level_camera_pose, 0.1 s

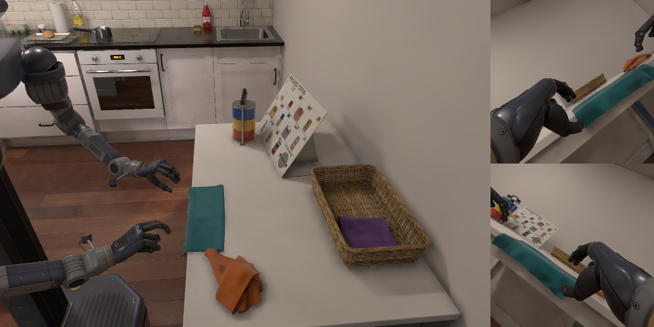R -245 734 702, 74 53 42, 47 -85 26, 50, tips 15 14 124, 24 79 125, 7 80 125, -10 40 66, -22 39 60. L -261 742 975, 79 53 -29, -50 85 19, 50, tips 15 -14 124, 24 -80 125, 6 -79 126, -10 -40 66, -21 -39 60. Base. Camera 1604, 0 55 83, 100 0 0
R439684426574553542547415526050t500500500i500500500m500500500r500500500l500500500 L435685494579553471450585519050t500500500i500500500m500500500r500500500l500500500 B500500500

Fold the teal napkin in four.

R439683426573554542547416526050m500499500l500500499 L435686494580553470451585519050t500501500l501500499
